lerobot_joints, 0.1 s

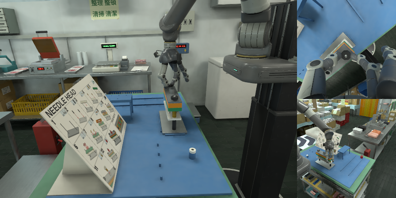R joints -51 30 -64 133 -124 -48 -76, 439 -38 189, 0 0 -100, -73 -68 0, 25, tips 0 -27 175, 30 108 169, 0 21 178, -30 108 170. Torso joints 883. Base. Camera 541 902 458, 1 -94 -35, -100 0 -3
{"j1.pos": -50.6, "j2.pos": 30.5, "j3.pos": -63.6, "j4.pos": 133.2, "j5.pos": -123.5, "j6.pos": -47.7, "j7.pos": -75.8, "grip.pos": 16, "thumb_x.pos": 0.0, "thumb_y.pos": -26.8, "thumb_z.pos": 175.3, "index_x.pos": 30.3, "index_y.pos": 107.6, "index_z.pos": 169.2, "middle_x.pos": 0.0, "middle_y.pos": 21.5, "middle_z.pos": 177.7, "ring_x.pos": -30.3, "ring_y.pos": 107.9, "ring_z.pos": 169.6, "t1.pos": 883.3, "forward.pos": 0.0, "left.pos": 0.0, "turn_left.pos": 0.0}

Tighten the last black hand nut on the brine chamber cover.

{"j1.pos": -53.5, "j2.pos": 33.6, "j3.pos": -67.3, "j4.pos": 133.1, "j5.pos": -118.8, "j6.pos": -50.5, "j7.pos": -52.0, "grip.pos": 7, "thumb_x.pos": 0.0, "thumb_y.pos": -18.9, "thumb_z.pos": 172.9, "index_x.pos": 30.3, "index_y.pos": 99.5, "index_z.pos": 174.3, "middle_x.pos": 0.0, "middle_y.pos": 9.5, "middle_z.pos": 173.4, "ring_x.pos": -30.3, "ring_y.pos": 100.2, "ring_z.pos": 174.5, "t1.pos": 883.4, "forward.pos": 0.0, "left.pos": 0.1, "turn_left.pos": 0.0}
